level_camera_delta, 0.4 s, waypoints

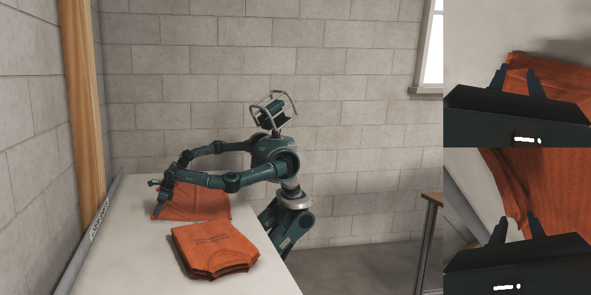R -326 670 1882, -58 82 0, 82 58 -2, 41. L -319 685 1487, -35 94 1, 2 0 100, 41. Base. Camera 1527, 0 23 97, 100 0 0

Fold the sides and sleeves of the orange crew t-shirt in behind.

R488518500500500500500 L498518501 B500500500
